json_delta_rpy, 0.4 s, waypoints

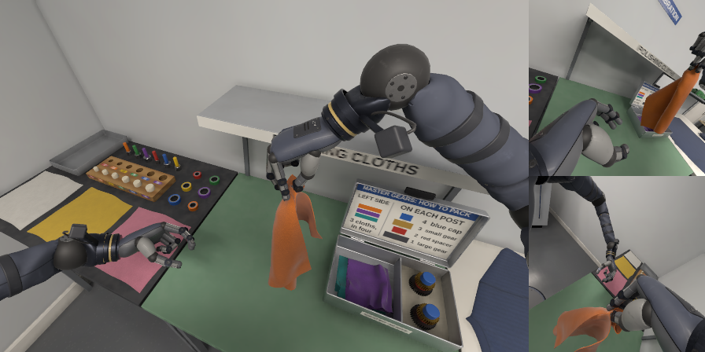R 411 -40 428, 0 5 -100, 10 99 5, 0, tips 14 38 125, 25 48 125, 6 50 126, -11 43 56, -22 42 51. L 404 189 222, -35 -86 -37, -92 38 -1, 35, tips 15 -22 125, 24 -72 125, 6 -72 125, -10 -40 66, -21 -39 59. Head 0 43. Camera 133 0 721, 73 0 -68, 0 -100 0

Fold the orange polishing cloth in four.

{"right": {"position": {"x": -1.5, "y": -0.9, "z": -3.6}, "rotation": {"roll": -2.0, "pitch": -0.3, "yaw": 8.1}, "thumb": {"thumb_x": 4.0, "thumb_y": 31.1, "thumb_z": -14.2}, "index": {"index_x": -6.2, "index_y": -14.1, "index_z": -6.7}, "middle": {"middle_x": -1.2, "middle_y": -15.9, "middle_z": -9.3}, "ring": {"ring_x": -0.2, "ring_y": 0.3, "ring_z": -0.3}, "little": {"little_x": 0.5, "little_y": -0.3, "little_z": 0.2}}, "left": {"position": {"x": 15.7, "y": -9.3, "z": 5.8}, "rotation": {"roll": -7.4, "pitch": 3.3, "yaw": 1.7}, "grip": 0.36, "thumb": {"thumb_x": 0.1, "thumb_y": -0.3, "thumb_z": 0.0}, "index": {"index_x": 0.5, "index_y": 0.4, "index_z": 0.0}, "middle": {"middle_x": 0.0, "middle_y": -0.7, "middle_z": 0.1}, "ring": {"ring_x": 0.0, "ring_y": -0.3, "ring_z": 0.1}, "little": {"little_x": 0.1, "little_y": -0.2, "little_z": -0.1}}}
